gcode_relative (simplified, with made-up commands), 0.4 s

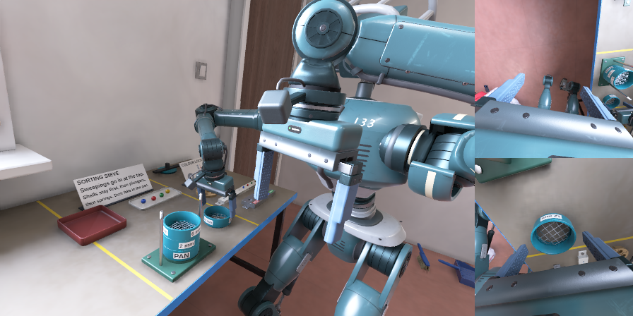R 284 -260 56, -24 -8 -97, 34 -94 0, 108. L 457 150 291, 0 0 -100, 0 -100 0, 110. Base. Camera 708 329 439, -61 -74 -28, -78 61 10

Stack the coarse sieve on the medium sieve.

T1 G91 G1 X-6.0 Y-2.0 Z-26.0
